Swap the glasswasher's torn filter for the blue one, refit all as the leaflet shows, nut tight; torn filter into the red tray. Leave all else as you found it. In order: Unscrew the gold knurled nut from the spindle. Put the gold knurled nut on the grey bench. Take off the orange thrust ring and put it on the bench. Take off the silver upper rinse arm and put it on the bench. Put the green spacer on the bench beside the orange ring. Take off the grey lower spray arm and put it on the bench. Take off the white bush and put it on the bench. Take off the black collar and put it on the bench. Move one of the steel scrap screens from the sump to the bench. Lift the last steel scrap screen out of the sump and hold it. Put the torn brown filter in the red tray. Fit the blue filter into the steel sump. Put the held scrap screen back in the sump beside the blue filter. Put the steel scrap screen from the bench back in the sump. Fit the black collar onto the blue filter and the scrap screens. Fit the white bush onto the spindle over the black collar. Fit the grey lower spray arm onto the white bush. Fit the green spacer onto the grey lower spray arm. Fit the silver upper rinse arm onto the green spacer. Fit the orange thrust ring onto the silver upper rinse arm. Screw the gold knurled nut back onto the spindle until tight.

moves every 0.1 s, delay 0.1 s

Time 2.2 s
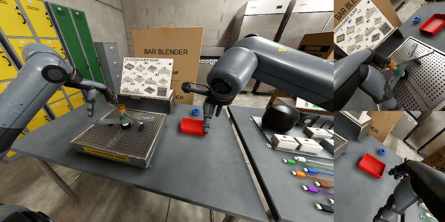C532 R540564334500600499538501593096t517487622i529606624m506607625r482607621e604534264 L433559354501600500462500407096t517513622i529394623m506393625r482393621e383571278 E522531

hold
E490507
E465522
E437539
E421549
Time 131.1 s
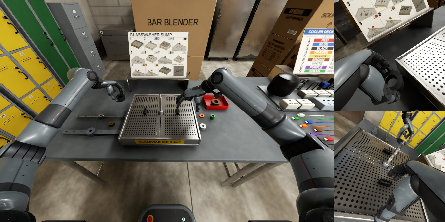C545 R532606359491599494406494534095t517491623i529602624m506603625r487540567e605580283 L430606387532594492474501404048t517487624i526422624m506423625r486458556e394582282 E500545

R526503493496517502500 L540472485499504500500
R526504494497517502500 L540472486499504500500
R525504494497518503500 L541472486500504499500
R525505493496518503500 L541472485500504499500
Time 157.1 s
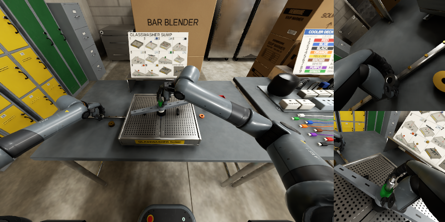C545 R495600364472595487460500592019t517522623i526572625m506544566r487541560e589579296 L394635372500600500497500400028t517477624i525432625m506433625r487459567e378572260 E500545

Rm500501505r500500504 Lt503473492i499513497r500500497
Rt500499500r500500503 Lt502477494m500510497r500500497
Lt502483496i499511498m500508498
Rm500500501 Lt502483495i499511497r500500497
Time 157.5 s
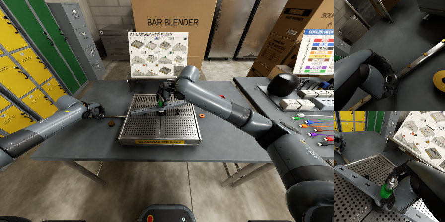C545 R495600364472595487460500592022t517520623i526573625m506544574r487540566e589579296 L394635372500600500497500400025t517474623i526431625m506433624r487459563e378572260 E500545

Lt502482495m500508497r500500497
R501499499
Lr500499497
hold
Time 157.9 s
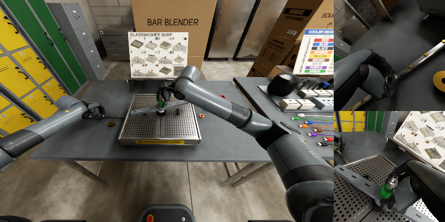C545 R495600364472595487460500592022t517520623i526573625m506544575r487540567e589579296 L394635372500600500497500400026t517474624i525431625m506433624r487459559e378572260 E500545

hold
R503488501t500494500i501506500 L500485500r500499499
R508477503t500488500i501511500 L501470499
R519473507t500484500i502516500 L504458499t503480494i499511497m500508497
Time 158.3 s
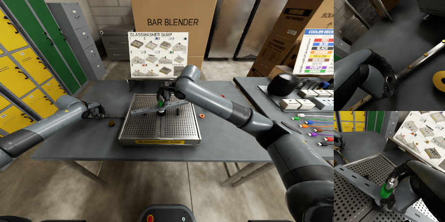C545 R496598364472595487460501592024t517519623i526574625m506544575r487540567e590578296 L394633372500600500498500400026t517474624i525431625m506433624r487458557e378571259 E500545

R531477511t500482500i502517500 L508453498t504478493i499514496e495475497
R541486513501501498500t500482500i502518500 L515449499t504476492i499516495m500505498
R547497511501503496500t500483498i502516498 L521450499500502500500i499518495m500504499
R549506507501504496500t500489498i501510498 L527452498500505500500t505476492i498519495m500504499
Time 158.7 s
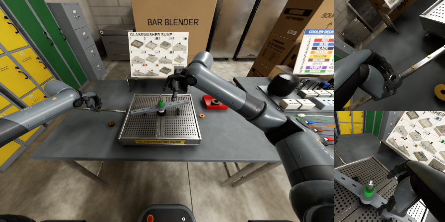C545 R508588368473596488461500592055t517498624i528596625m506544575r487540567e595573295 L397613372500600501498501400021t516472623i526430625m506439622r486458557e376561259 E500545

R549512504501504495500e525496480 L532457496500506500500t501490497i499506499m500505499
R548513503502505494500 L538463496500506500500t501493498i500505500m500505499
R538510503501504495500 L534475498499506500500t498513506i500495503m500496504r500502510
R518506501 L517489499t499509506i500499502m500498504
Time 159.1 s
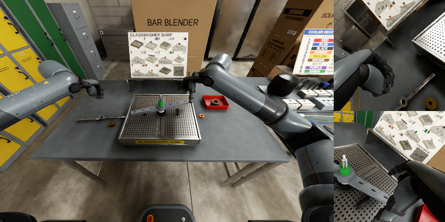C545 R530593371479598492467501594071t517487622i529605623m506544575r487540567e605572287 L411594371500600502489502401000t518453618i524443622m506445621r486458557e376556261 E500545

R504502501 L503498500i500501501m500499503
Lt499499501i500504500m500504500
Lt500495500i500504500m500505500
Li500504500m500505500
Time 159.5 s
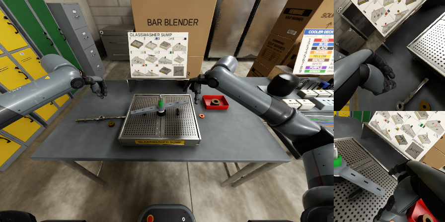C545 R535594371481598492468502595071t517487622i529605623m506544575r487540567e607572285 L416592370500600500486500401002t517462624i524443624m506443625r487460566e377556263 E500545

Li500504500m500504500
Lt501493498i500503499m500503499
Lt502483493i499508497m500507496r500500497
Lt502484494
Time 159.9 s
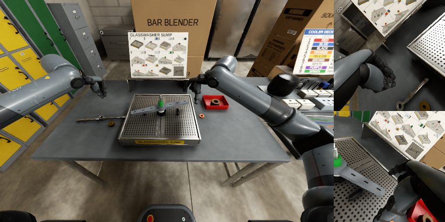C545 R535594371481598492468502595071t517487622i529605623m506544575r487540567e607572285 L415592370500600501486501401000t517458624i524446625m506448625r487460567e377556263 E500545

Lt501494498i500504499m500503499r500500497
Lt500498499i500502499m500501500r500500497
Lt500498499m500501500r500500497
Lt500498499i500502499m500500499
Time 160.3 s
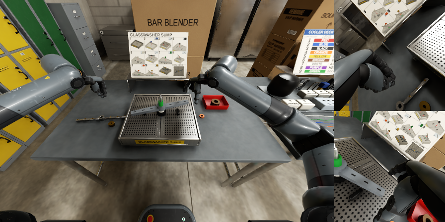C545 R535594371481598492468502595071t517487622i529605623m506544575r487540567e607572285 L416592370500600501486501401000t517457623i524446625m506449624r487459563e377556263 E500545

Lm500501500r500499499
hold
Lm500501500
hold
hold
Lt501496499
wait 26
Lt500497499
hold
hold
hold
hold
hold
L494509499500498500500t500498500i500501500m500499500r500500501
L486519499500496500500t500508501i501492501m500490501r500501503
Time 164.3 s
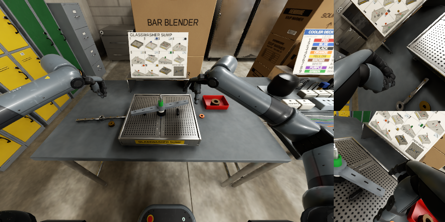C545 R535594371481598492468502595071t517487622i529605623m506544575r487540567e607572285 L415592370500600501487501401000t517457623i524446624m506449624r487459561e377556263 E500545

L479529499500494500500t500520501i501486501m500481501r500501505
L476534499500493500500t500525500i502483500m500477500r500501505
L475537499500493500500i501484499
L474537499500493500500t500510499
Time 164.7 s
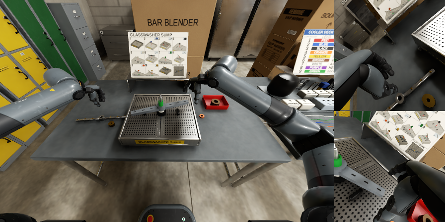C545 R535594371481598492468502595071t517487622i529605623m506544575r487540567e607572285 L406605370500600500496500400030t517476624i525431625m506429625r487460566e376558260 E500545

L475536499500493500500
L477533499501494500500
L482526499501495500500
L488517499500496500500
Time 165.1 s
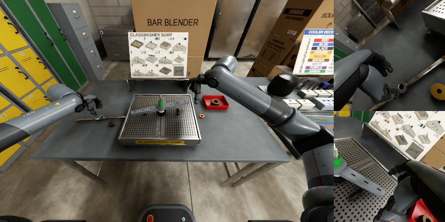C545 R535594371481598492468502595071t517487622i529605623m506544575r487540567e607572285 L395621369500600500506500400042t517482623i526424624m506424625r487460567e376563257 E500545

L494508499
hold
L500500500
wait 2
L505507500
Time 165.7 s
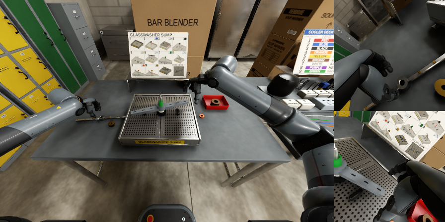C545 R535594371481598492468502595071t517487622i529605623m506544575r487540567e607572285 L393624369500600500508500400042t517483623i526424624m506424625r487460567e376565257 E500545

L510514500501501500500
L508518500
L503518500
L500518500
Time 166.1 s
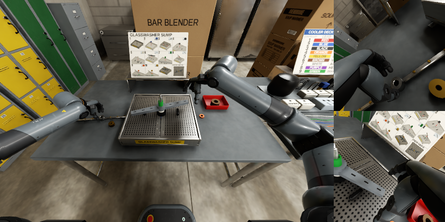C545 R535594371481598492468502595071t517487622i529605623m506544575r487540567e607572285 L396629369500600501507501400042t517483623i526424624m506424625r487460567e376568257 E500545

L500515500
L500508500
hold
hold
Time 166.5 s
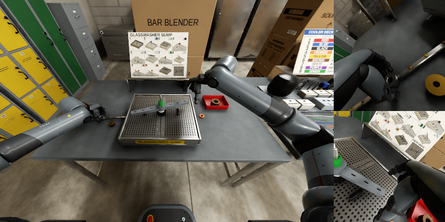C545 R535594371481598492468502595071t517487622i529605623m506544575r487540567e607572285 L396635369500600501508501400042t517483623i526424624m506424625r487460567e377571257 E500545

hold
L500500500
Lt500497500i500501500m500502500
Lt500494500i500504500m500505500
L500501500
Lt500496500i500504500m500505500
Lt500497500i500504500m500505500
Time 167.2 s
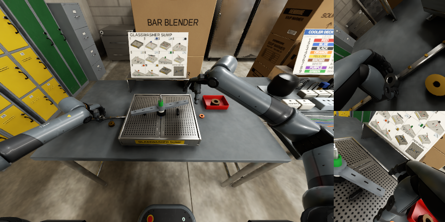C545 R535594371481598492468502595071t517487622i529605623m506544575r487540567e607572285 L396635369500600501508501400034t517478623i526427624m506428625r487460567e377572257 E500545

Lt500502500m500505500
Lt500502500i500503500m500505500
Li500504500m500502500
Lm500499500
